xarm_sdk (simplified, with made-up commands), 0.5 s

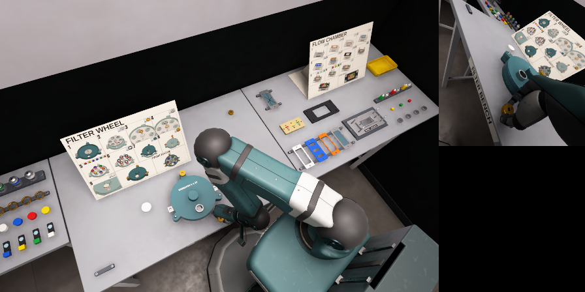R 299 96 866, 0 0 -100, 95 31 0, 10, tips 15 29 125, 15 66 126, 6 43 74. Base. Camera 178 338 1943, 31 -37 -88, -66 -75 9
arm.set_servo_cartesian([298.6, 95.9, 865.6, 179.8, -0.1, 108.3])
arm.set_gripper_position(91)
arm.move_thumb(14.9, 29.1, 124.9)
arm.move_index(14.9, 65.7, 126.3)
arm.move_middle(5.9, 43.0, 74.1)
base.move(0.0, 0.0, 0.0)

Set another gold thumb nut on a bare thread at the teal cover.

arm.set_servo_cartesian([301.2, 110.9, 884.5, 180.1, -0.1, 111.1])
arm.set_gripper_position(0)
arm.move_thumb(15.9, 43.4, 120.3)
arm.move_index(17.0, 51.6, 121.2)
arm.move_middle(5.9, 43.2, 69.0)
